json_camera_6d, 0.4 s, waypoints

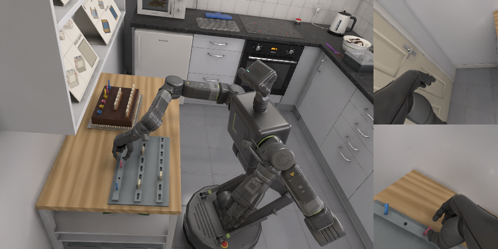R -288 144 1193, -21 86 46, -97 -14 -17, 9, tips 15 30 124, 16 64 125, 7 43 74, -10 41 66, -21 39 59. L 159 267 870, -13 75 65, 74 -36 56, 96, tips 15 12 123, 21 -106 124, 4 -106 125, -13 -107 122, -28 -104 102. Base. Camera 999, 12 -76 -64
{"right": {"position": [-0.288, 0.144, 1.193], "rotation": [0.082, 0.481, -0.873, -0.975, -0.145, -0.171], "gripper": 0.009, "thumb": [0.015, 0.030, 0.124], "index": [0.016, 0.064, 0.125], "middle": [0.007, 0.043, 0.074], "ring": [-0.010, 0.041, 0.066], "little": [-0.021, 0.039, 0.059]}, "left": {"position": [0.159, 0.267, 0.870], "rotation": [-0.657, -0.553, 0.511, 0.743, -0.361, 0.564], "gripper": 0.096, "thumb": [0.015, 0.012, 0.123], "index": [0.021, -0.106, 0.124], "middle": [0.004, -0.106, 0.125], "ring": [-0.013, -0.107, 0.122], "little": [-0.028, -0.104, 0.102]}, "base": [0.000, 0.000, 0.000]}

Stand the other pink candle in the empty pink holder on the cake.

{"right": {"position": [-0.292, 0.165, 1.209], "rotation": [0.084, 0.480, -0.873, -0.972, -0.153, -0.178], "gripper": 0.002, "thumb": [0.015, 0.035, 0.124], "index": [0.016, 0.059, 0.125], "middle": [0.007, 0.044, 0.074], "ring": [-0.010, 0.041, 0.066], "little": [-0.021, 0.039, 0.059]}, "left": {"position": [0.159, 0.267, 0.871], "rotation": [-0.657, -0.553, 0.511, 0.743, -0.361, 0.564], "gripper": 0.096, "thumb": [0.015, 0.012, 0.123], "index": [0.021, -0.106, 0.124], "middle": [0.004, -0.106, 0.125], "ring": [-0.013, -0.107, 0.122], "little": [-0.028, -0.104, 0.102]}, "base": [0.000, 0.000, 0.000]}
